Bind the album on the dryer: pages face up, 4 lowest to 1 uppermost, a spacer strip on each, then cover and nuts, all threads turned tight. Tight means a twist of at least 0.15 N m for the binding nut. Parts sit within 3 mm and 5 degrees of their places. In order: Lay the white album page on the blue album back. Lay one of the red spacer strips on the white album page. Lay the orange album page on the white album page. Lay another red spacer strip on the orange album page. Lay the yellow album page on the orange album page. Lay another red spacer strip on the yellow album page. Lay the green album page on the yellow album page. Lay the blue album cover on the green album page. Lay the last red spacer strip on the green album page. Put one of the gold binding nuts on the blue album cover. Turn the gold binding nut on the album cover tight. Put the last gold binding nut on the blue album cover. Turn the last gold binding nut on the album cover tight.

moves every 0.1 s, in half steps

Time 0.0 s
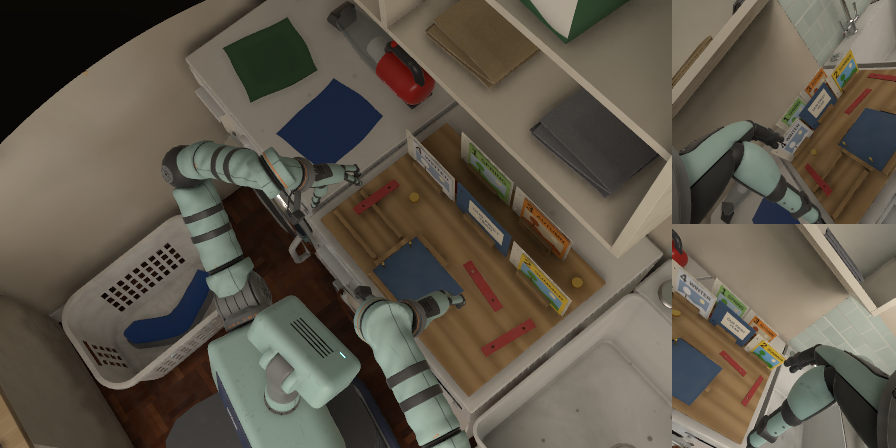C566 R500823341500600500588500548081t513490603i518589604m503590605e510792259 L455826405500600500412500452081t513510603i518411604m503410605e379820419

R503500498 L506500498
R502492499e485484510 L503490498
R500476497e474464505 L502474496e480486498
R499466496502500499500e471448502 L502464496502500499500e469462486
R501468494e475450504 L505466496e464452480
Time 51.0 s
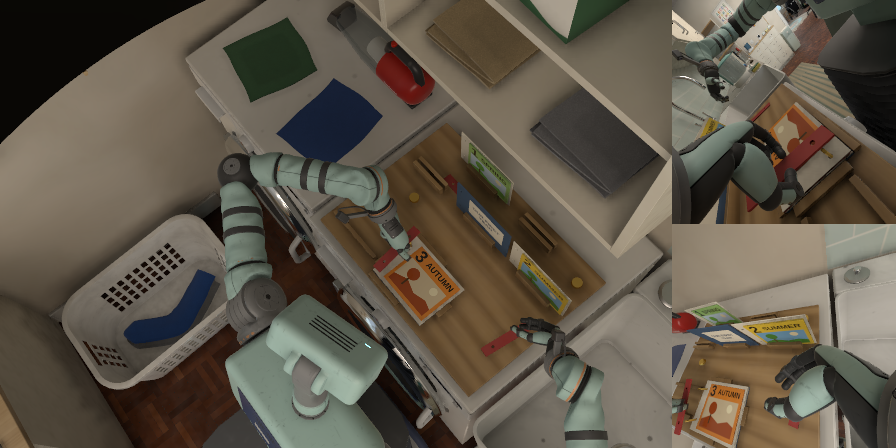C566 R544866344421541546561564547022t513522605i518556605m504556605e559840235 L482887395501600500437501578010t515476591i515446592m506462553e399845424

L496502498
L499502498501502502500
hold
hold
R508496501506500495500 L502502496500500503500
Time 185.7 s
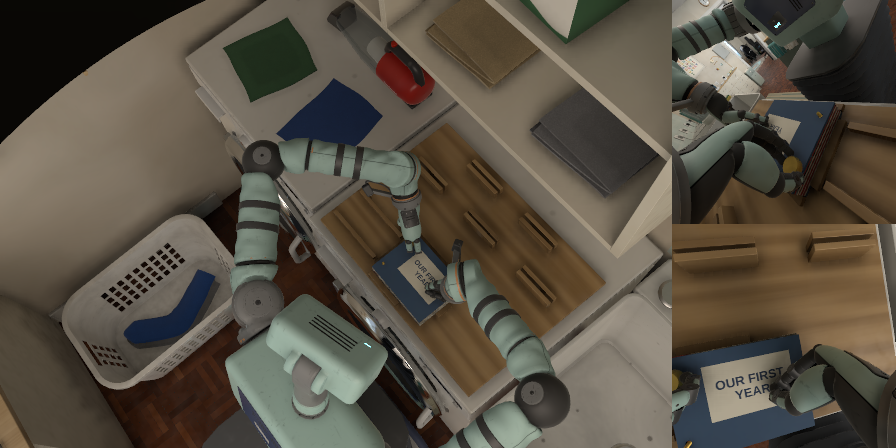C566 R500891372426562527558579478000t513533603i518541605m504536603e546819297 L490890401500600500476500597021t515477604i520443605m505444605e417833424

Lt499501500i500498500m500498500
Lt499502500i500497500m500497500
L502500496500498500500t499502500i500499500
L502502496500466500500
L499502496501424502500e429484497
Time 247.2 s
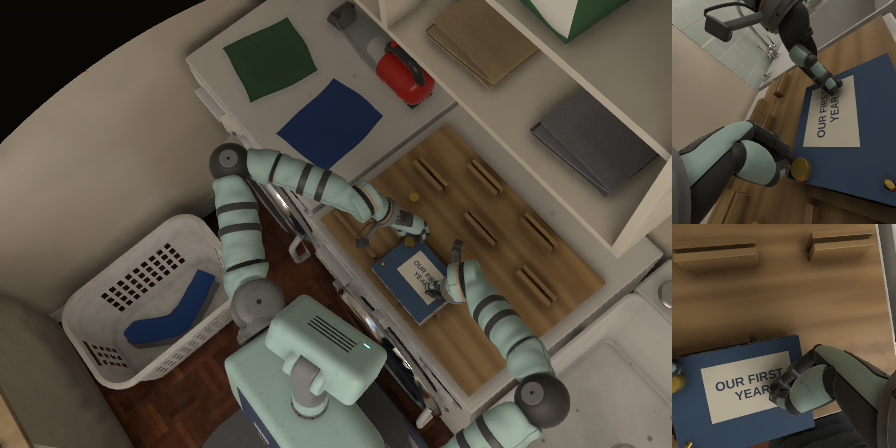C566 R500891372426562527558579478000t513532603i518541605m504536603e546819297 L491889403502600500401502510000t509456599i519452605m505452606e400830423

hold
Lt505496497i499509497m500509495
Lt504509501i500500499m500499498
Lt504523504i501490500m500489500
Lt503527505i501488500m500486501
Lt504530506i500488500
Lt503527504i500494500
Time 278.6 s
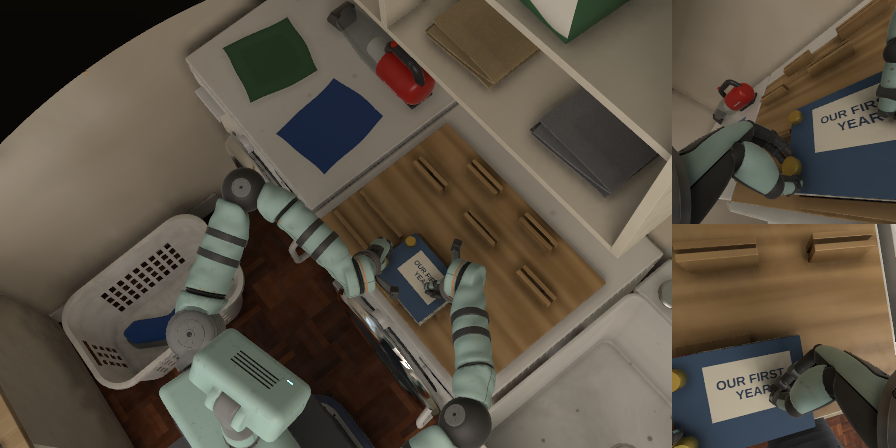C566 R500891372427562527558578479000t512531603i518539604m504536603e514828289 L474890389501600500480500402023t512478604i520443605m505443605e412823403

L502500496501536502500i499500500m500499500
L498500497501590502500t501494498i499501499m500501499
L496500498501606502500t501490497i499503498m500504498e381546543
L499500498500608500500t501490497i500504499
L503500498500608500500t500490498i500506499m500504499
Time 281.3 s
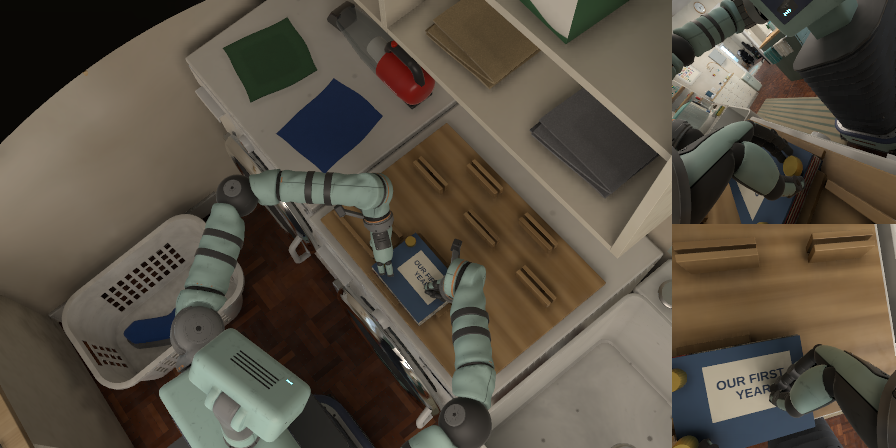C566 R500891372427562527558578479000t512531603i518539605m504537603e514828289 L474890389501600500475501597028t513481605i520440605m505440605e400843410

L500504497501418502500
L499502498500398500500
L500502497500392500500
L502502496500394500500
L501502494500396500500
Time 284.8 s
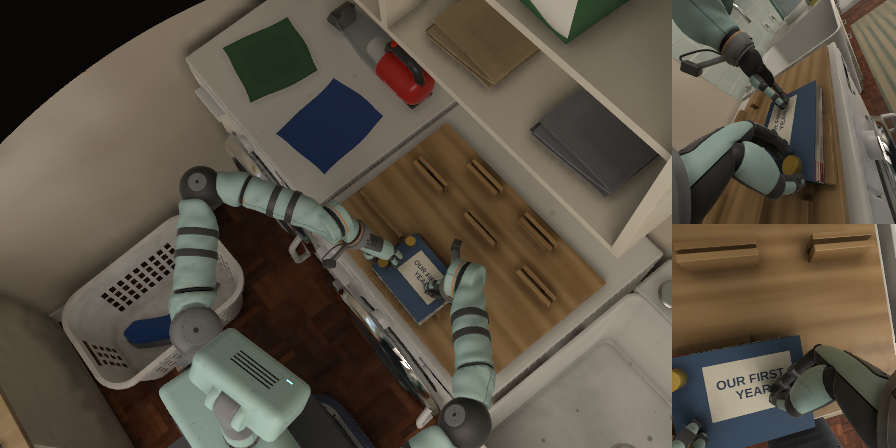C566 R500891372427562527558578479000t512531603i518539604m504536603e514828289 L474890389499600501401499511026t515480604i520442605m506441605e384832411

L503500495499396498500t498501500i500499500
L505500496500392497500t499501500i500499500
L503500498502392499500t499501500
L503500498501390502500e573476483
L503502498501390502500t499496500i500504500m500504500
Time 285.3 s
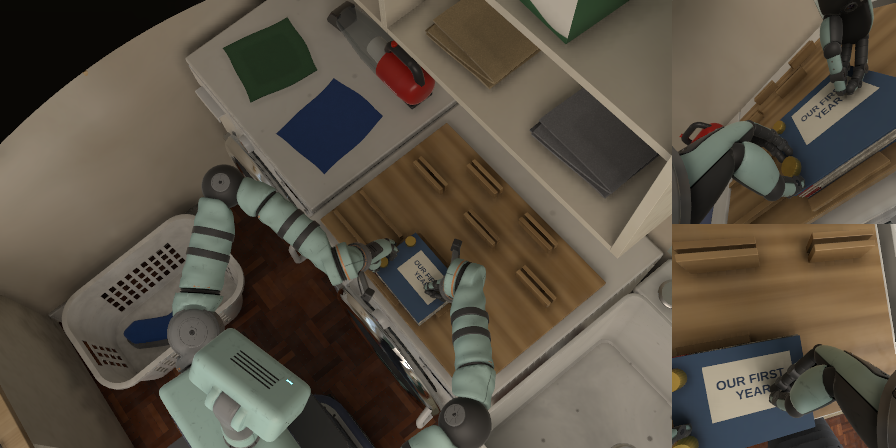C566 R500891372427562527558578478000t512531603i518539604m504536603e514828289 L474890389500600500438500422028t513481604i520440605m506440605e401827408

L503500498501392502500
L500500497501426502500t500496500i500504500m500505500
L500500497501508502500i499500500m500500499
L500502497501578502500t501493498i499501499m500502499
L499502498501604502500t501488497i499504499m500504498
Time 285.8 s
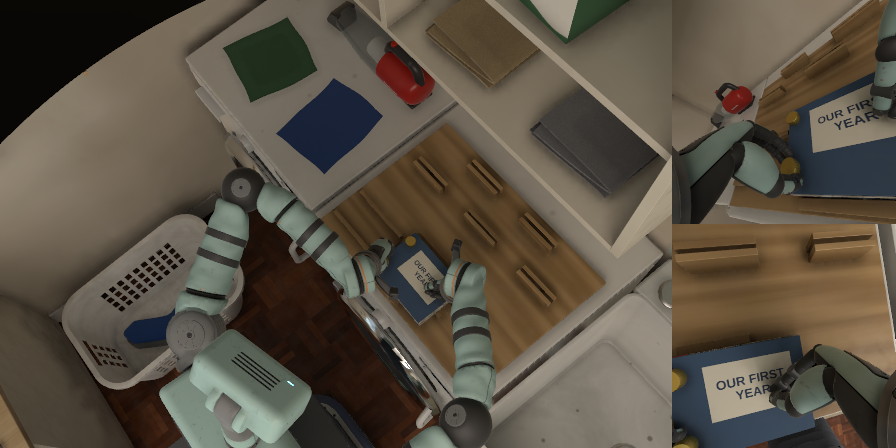C566 R500891372426562527558578479000t512531603i518539604m504536603e514828289 L474890389500600500458500409021t513477604i520444605m506444604e407825406

L500500500501608502500t501487496m500505498e379540537
L502500499500608500500t500487496i500505499m500506498
Ri500501500 L503500498500608500500i500506499
L502500499500608500500t499488497
L502502499499606498500
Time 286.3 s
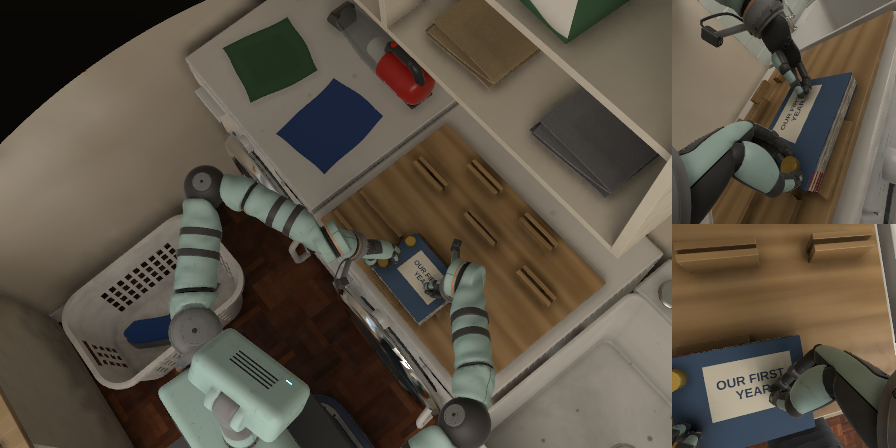C566 R500891372427562527558578479000t512531603i517539604m504536603e514828289 L473890389499600501401499488018t515475604i520446605m506444604e386832411

L504500499499602498500
L506500501499602498500
L504500499497606500500
L503500498497608500500t499491498i499504499m500504499
L505500496496610498500t499498500i500501500m500501500
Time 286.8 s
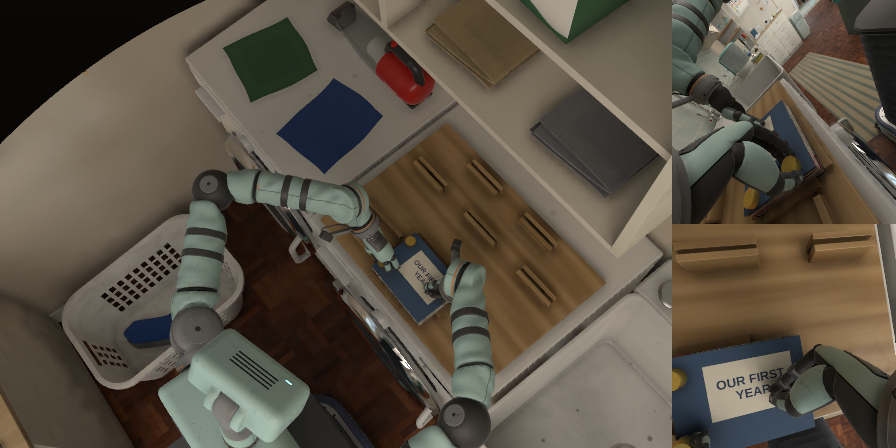C566 R500891372427562527558578479000t512531603i517539604m504536603e514828289 L474890389500600501435499576018t515476604i521445605m506445604e391839412

L505500496497600500500t500501500i500499500m500499500e565528492
L505500496499560498500t500501500i500499500m500499500
Lt499502500i500498500m500498500
L500500497t499502500i500498500m500497500
Li500498500m500498500
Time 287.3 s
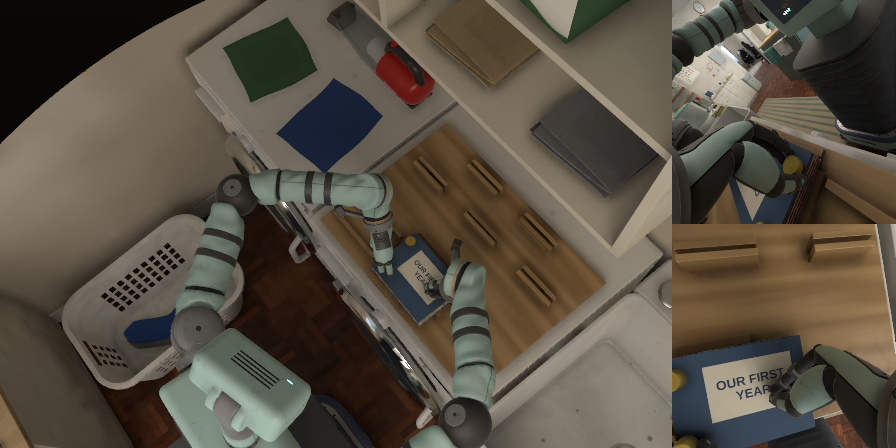C566 R500891372427562527558578479000t512531603i517539604m504536603e514828289 L474890389501600500477500597025t515479605i521443605m506442605e401842410

hold
L500502497500490500500t499501500i500498500
L500502497501450502500t499501500m500499501
L500500497501412502500t499501500
L499500498500396500500t499501500i499499500e414470507
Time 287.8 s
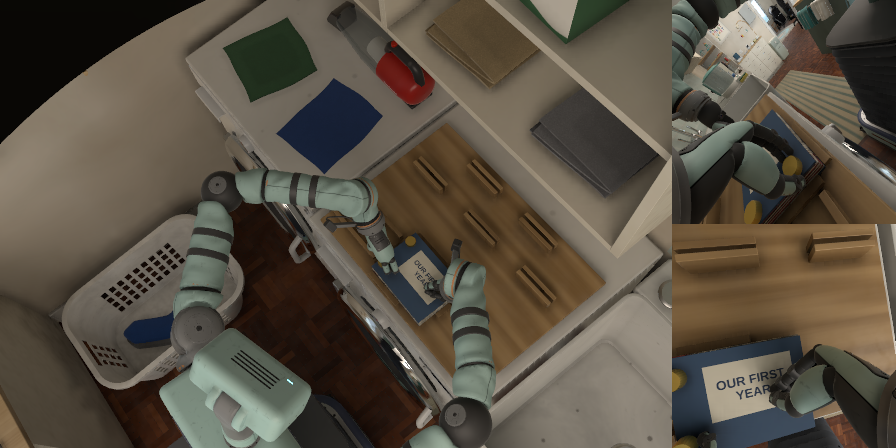C566 R500891372427562527558578478000t512531603i517539604m504536603e514828289 L474890389500600501436499577027t514480605i521440605m506440605e393840412

L500500497500394500500t499501500m500499500
L502500496500396500500
L501502494499400498500
L501502494499402498500
L502500496500402500500
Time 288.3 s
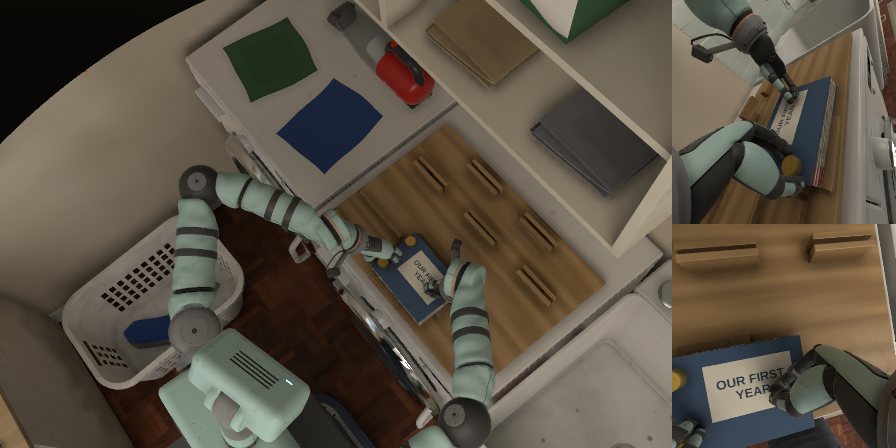C566 R500891372427562527558578479000t512531603i517539604m504536603e514828289 L474890389499600500400499492029t513481605i520440605m506440605e385830411

L503500495502398499500
L505500496502394499500
L503500498500392500500
L502500496500392500500t500498500i500501500m500501500e577474478
L502500496501390502500t500495500i500505500m500505500
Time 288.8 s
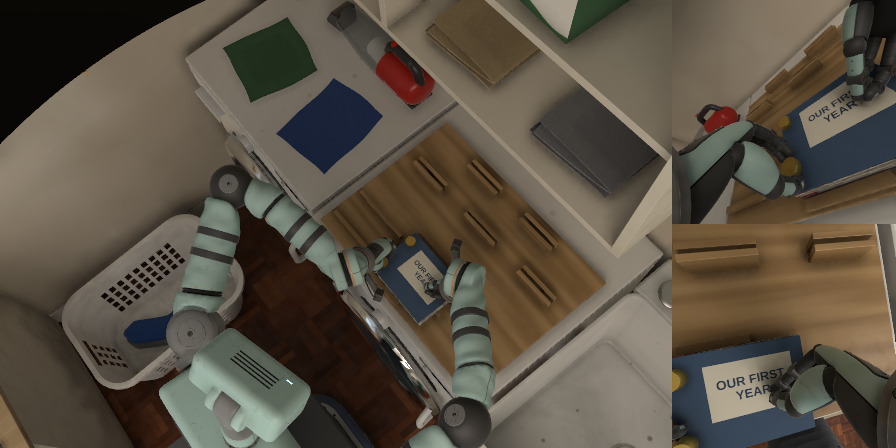C566 R500891372427562527558578479000t512531603i517539604m504536603e514828289 L474890389501600499453500412027t513480605i520440605m506440605e403825407

L502500496502394503500
L500500497502456503500t500497499i500502499m500502499
L500500497501544502500t500493498i500502499m499502499
L499502498500594500500t501488497i500504499m499504498
L497502500500606500500t500487496i499505499m500505498
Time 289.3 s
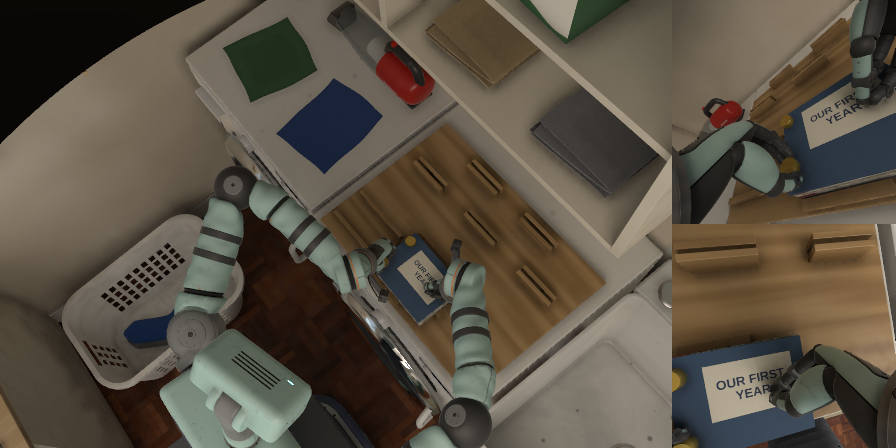C566 R500891372427562527558578479000t512531603i517539604m504536603e514828289 L474890389500600500442500418018t515476604i520446605m505444605e405825407

L500500500501608502500t499487496i499505499m500506498e384536530
L502500499500610500500t498487496m500506498
L502502499500608500500
L501502502500606500500
L503500500499602498500t497488496
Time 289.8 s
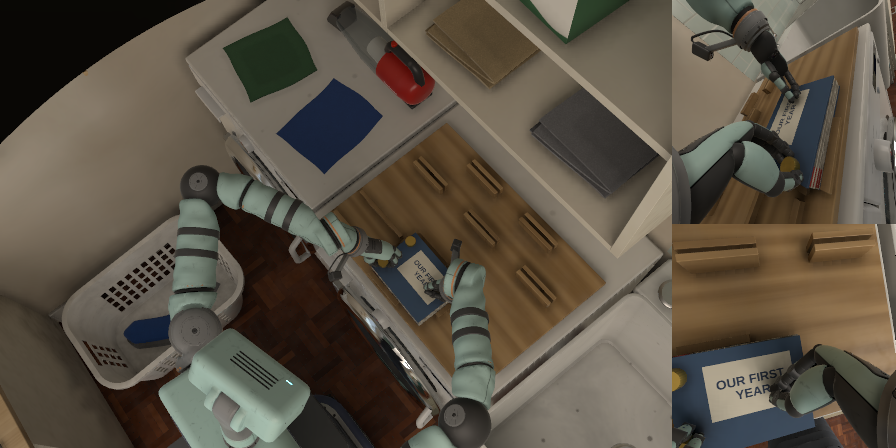C566 R500891372427562527558578479000t512531603i518539605m504536603e514828289 L473890389499600501400498506017t515475604i519446605m505444604e385831411

L504500502499600498500
L504500502499600498500
L506500501498604497500
R500508497 L507500499496608498500t498493498i500503499m500503499
L506500498497610500500t500499500i500501500m500501500
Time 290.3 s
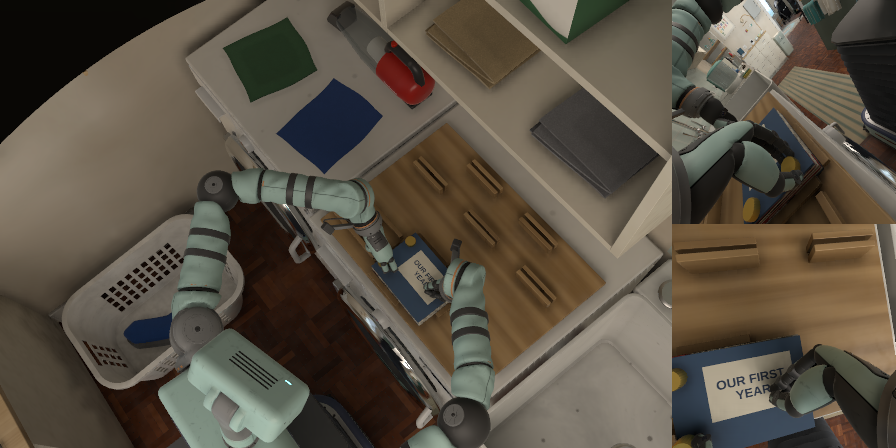C566 R500891372427562527558578479000t512531603i518539605m504537603e514828289 L473890389500600500449500586018t515475604i520445605m505444605e392839412

L506500498499568498500t500501500i500499500m500499500
L505500496499482498500t499502500i500498500m500498500e472496504
L502500496500418500500t499501500i499498500m500497500
L500500497500396500500t499501500i500498500
L502500499500394500500m500499500
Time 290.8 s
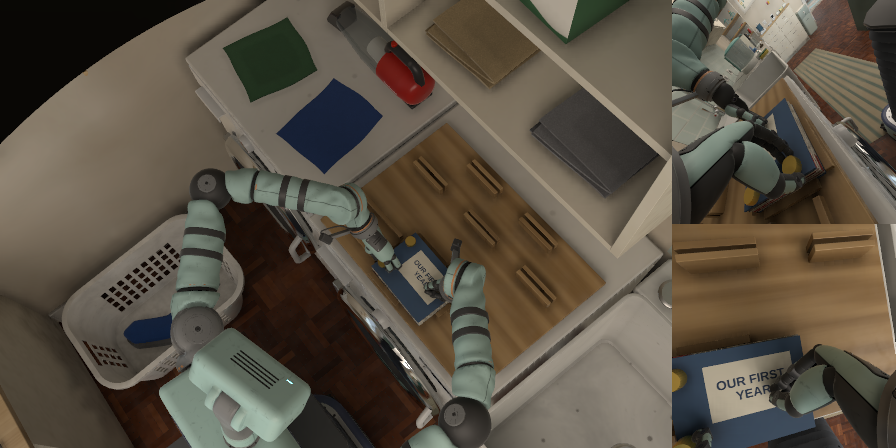C566 R500891372427562527558578478000t512531603i518540605m504536603e514828289 L474890389500600501418500557024t515479604i520442605m505441605e388837412

L502500496500398500500i500499500
L501500494500402500500t499501500
Ri500499500 L501502494500402500500t499502500i500499500m500499500
L503502495500402500500t498502500
Rt500504499 L505500496499398498500i500499500e532488495
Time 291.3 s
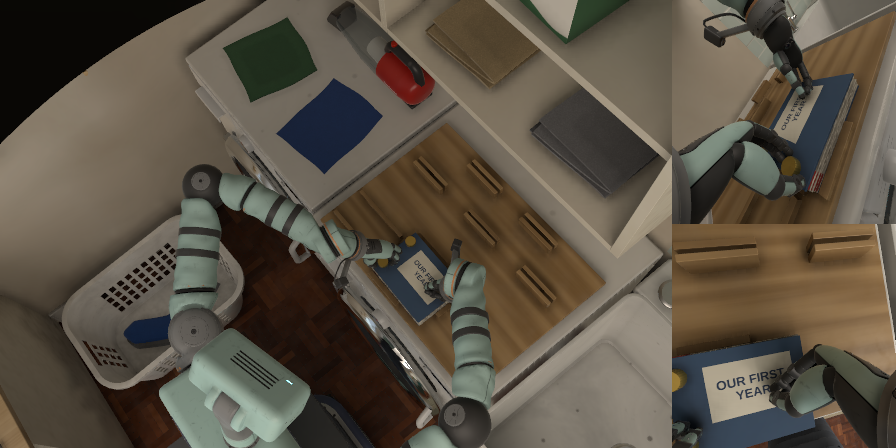C566 R500891372427562527558578478000t512531603i518540605m504536603e514828289 L474890389499600500405499468027t514481604i520441605m505441605e387829411

L504500499502392499500i500499500
L503500498503390500500
L503500498501390502500t499497500i500502500m500502500
Re484510522 L503502498501390502500t500495500i500504500m500504500e580462465
L502500499501406502500
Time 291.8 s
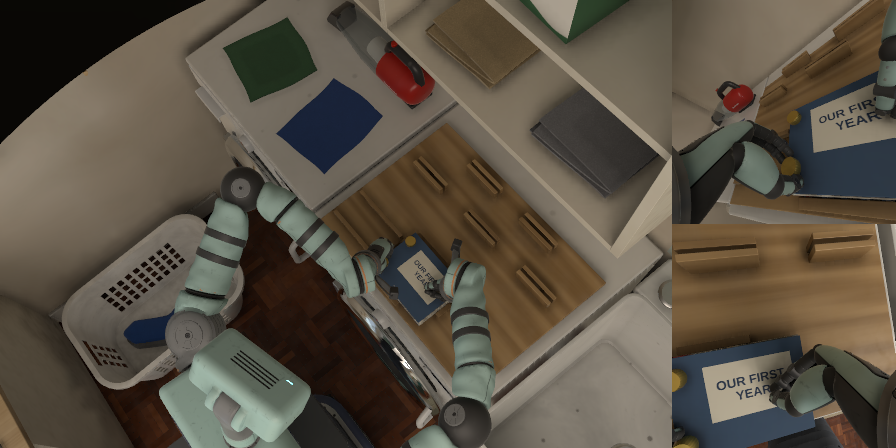C566 R500891372427562527558578478000t512532603i518540605m504536603e514828289 L474890389500600500477500403023t513478604i520443605m505443605e410821403

L500500497501482502500t500499500i500499500m500500501
L500502497501564502500t500494499i500501500m500501500
L499502498500600500500t501490497i500503499m500504498
L499500498500606500500t501487497i499505499m500505498
L502500499500608500500t500488496i499505499
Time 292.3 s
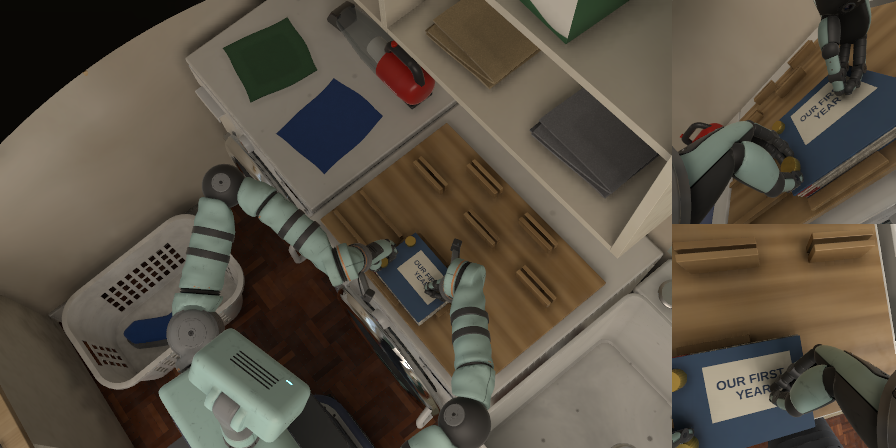C566 R500891372427562527558578478000t512532603i518540605m504537603e514828289 L474890389499600500423499436018t515475604i520445605m505444605e399827409

L503500500500610500500t499487496i499506499m500506498
L502500499500606500500
L503500500499600498500
L503500500499598498500t498488496
L504500502500598497500m500506498
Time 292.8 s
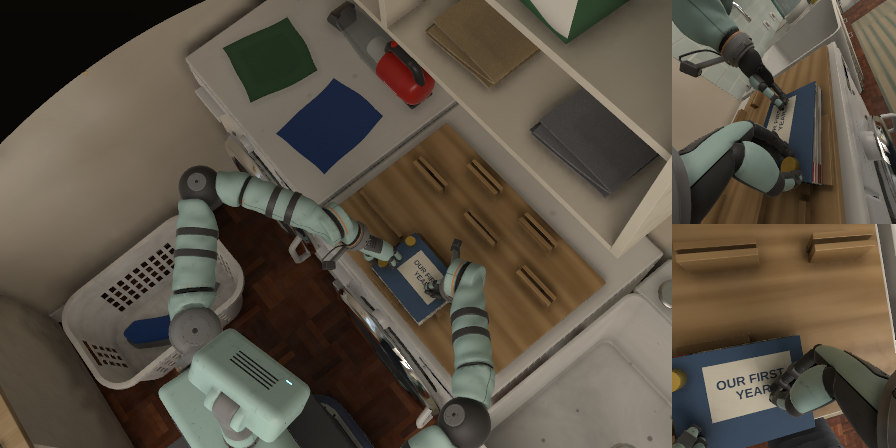C566 R500891372427562527558578479000t512532603i518540605m504537603e514828289 L473890389499600501404499528017t515475604i520445605m505444605e384831411

L506500501499600498500
L506500501497604500500
L506500498497608500500t498494498i500502499m500503499e551540500
L506500498497610500500t499500500i499500500m500499500
L506498498497582500500t500501500i500499500
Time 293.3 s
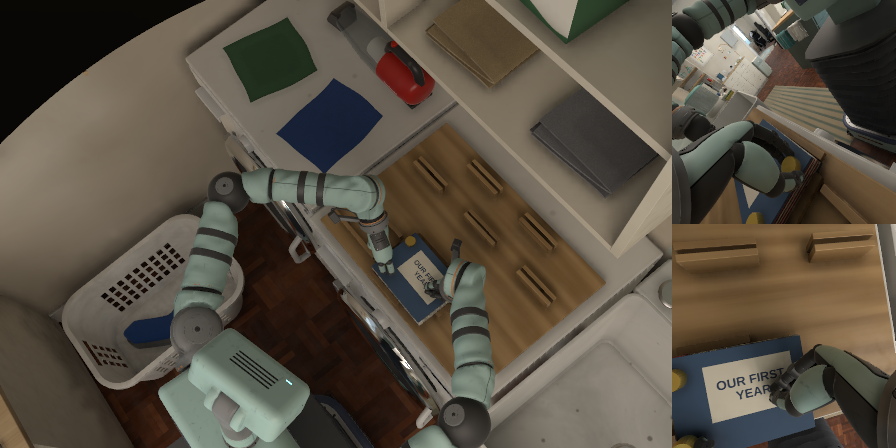C566 R500891372427562527558578478000t512532603i518540605m504536603e514828289 L474890389500600500469500595020t516477604i520444605m505444605e397840411

L505498496499536498500t499501500i500498500m500498500
Rt500503499 Lt500501500i500498500m500497500
Lt500502500i500498500m500498500
hold
L502502496498472501500
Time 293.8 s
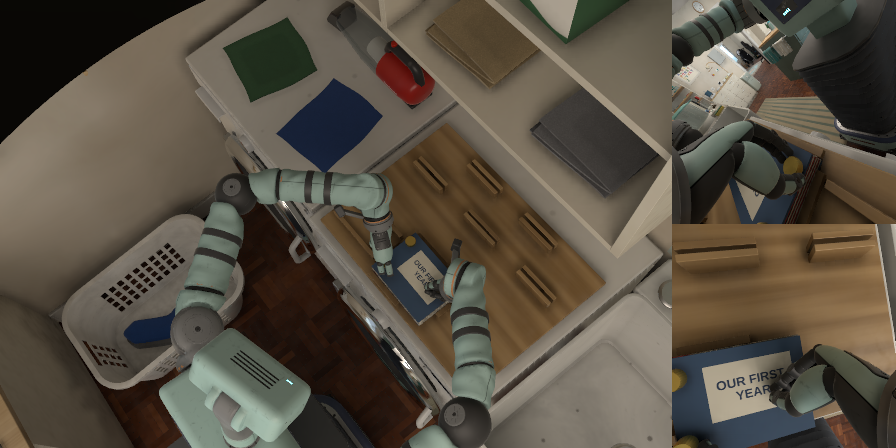C566 R500891372427562527558578478000t512532603i518540605m504536603e514828289 L474890389501600500474500596025t515479604i520442605m505441605e401841410

L502502496500428500500e435488511
L500500497500400500500
L499500498500392500500
L500502497500396500500
L502500496502400499500t499501500i500499500m500499500
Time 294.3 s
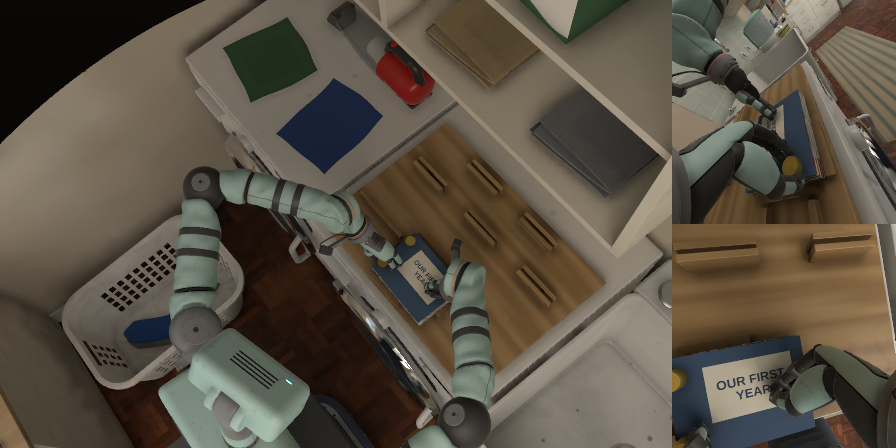C566 R500891372427562527558578479000t512532603i518540605m504536603e514828289 L474890389500600501407499537026t515480604i520441605m505441605e386833411

L501500494500402500500t498501500
L501500494500402500500i500499500
L502502496500400500500t498501500
L505502496500396497500e535486496
L505500496502392499500
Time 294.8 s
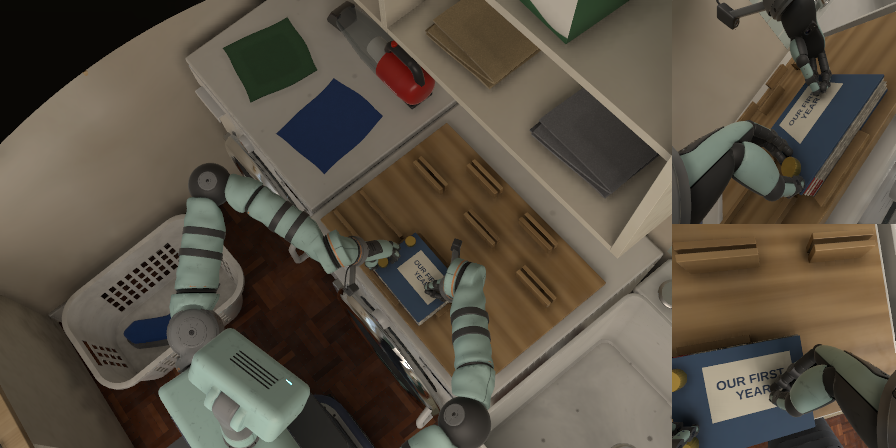C566 R500891372427562527558578478000t512532603i518540605m504536603e514828289 L474890389500600500416500446028t513481604i520440605m505440605e391827410

L503500498500390500500
L503500498501390502500t500497500i500504500m500503500
Re484508522 L502500499501392502500t500496500i500505500m500504500e580462463
L500500497501420502500t500496500
L502500496501500502500t500498500i500501500m500500501
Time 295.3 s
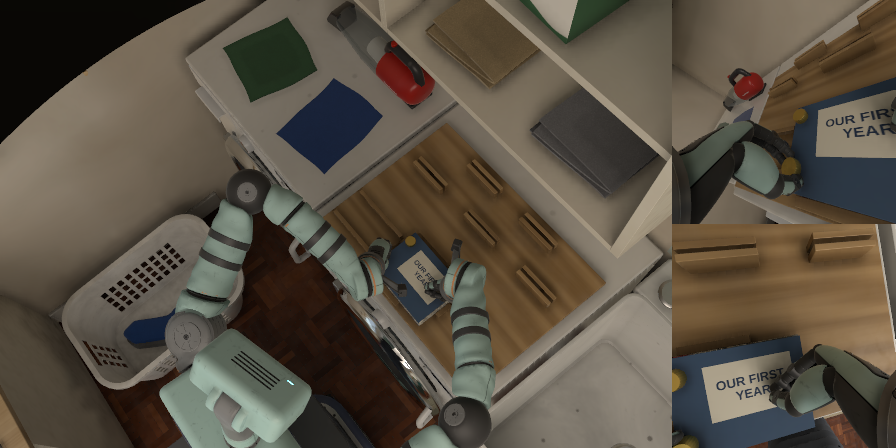C566 R500891372426562527558578479000t512532603i518540605m504536603e514828290 L474890389500600500483500402021t513478604i520445605m505443605e414817400

L500502497501572502500t501493498i500503499m500502499
L499502498501602502500t501488497i499505498m500505498
L499500498500608500500t501487496i499506498m500506497
L502500499500608500500t499487497
L502500499500608500500m500506499
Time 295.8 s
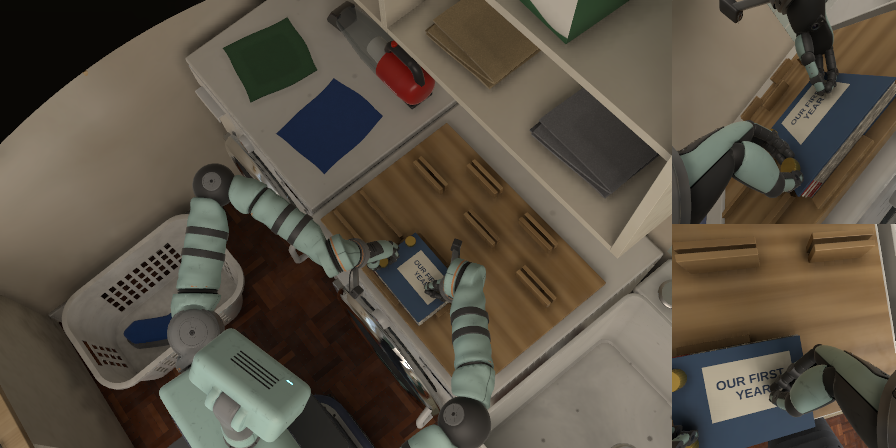C566 R500891372427562527558578478000t512532603i518540605m504536603e514828289 L474890388499600500410499457017t515475604i520447604m505444604e393827410

L500500500500606500500
L501500502499600498500t498488496
L503502500499598498500
L504502502499598498500
L506500501499602498500
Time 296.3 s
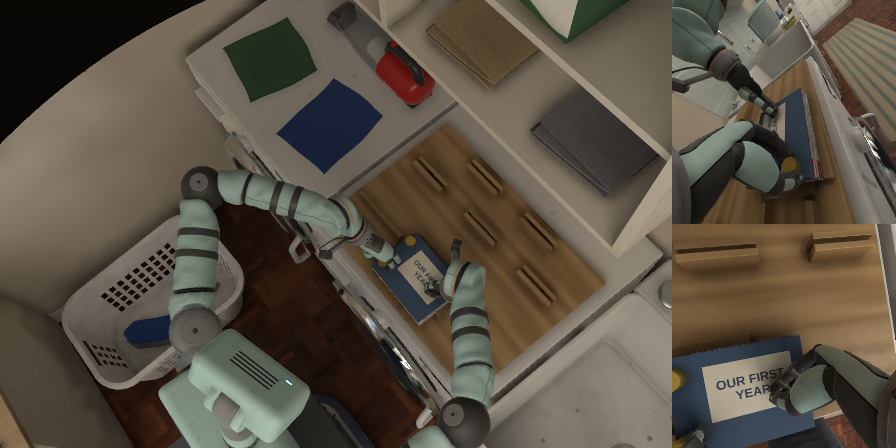C566 R500891372427562527558578479000t512532603i518540605m504536603e514828289 L473890389499600501412499548017t516475604i520446605m506444605e385832411

L506500501499606498500t497490497m500505498
L506500498497608500500t498496499i500502500m500502499e556540500
L506500498497602500500t499500500i500499500m500499500
L506500498497536500500t499501500
L505500496499450498500t499501500i500498500m500498500
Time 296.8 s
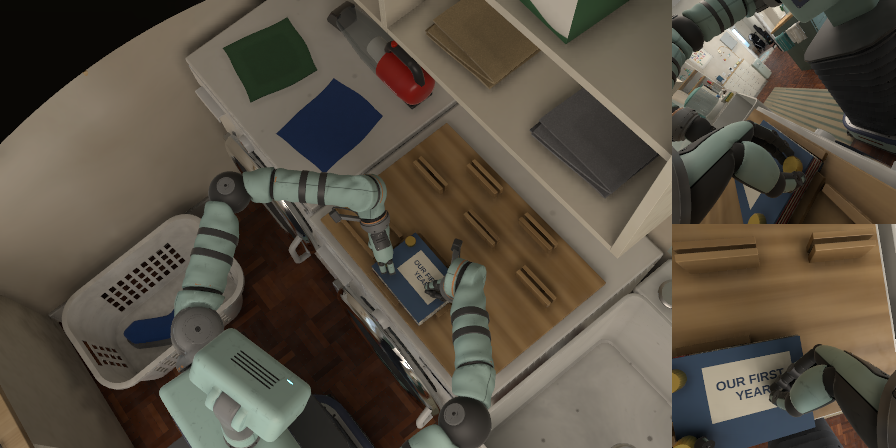C566 R500891372426562527558578478000t512532603i518540605m504536603e514828289 L474890389500600500457500590022t516478604i520444605m506444605e398840411

L502500496500404500500t499501500i500498500m500497500e419476507
L500500497500394500500t500501500i500498500m500497500
L500502497500396500500
L502502496500400500500
L501500494500402500500t499501500m500499500
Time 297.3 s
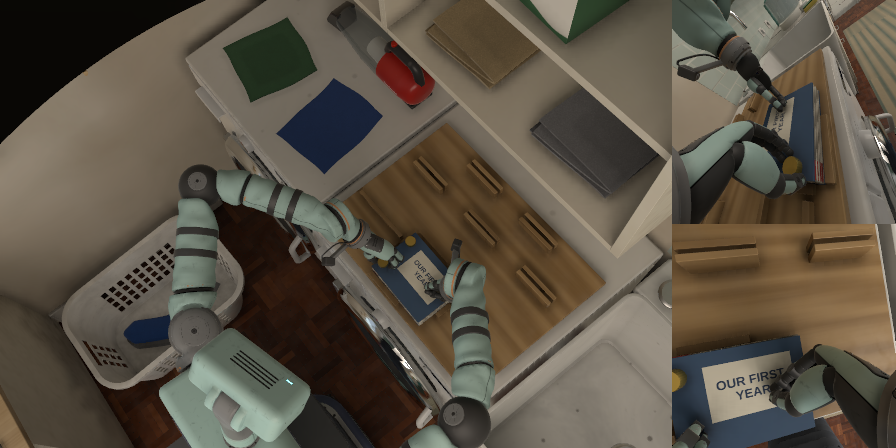C566 R500891372427562527558578478000t512532603i518540605m504536603e514828289 L474890389499600501401499516025t515479604i520442605m506441605e385830411

L501500494500402500500t498501500i500499500
L503500495500400500500t498501500e519486498
L506500498502394499500t498501500i500498500
L504500499502392499500t499501500
L503502498502392499500t499501500
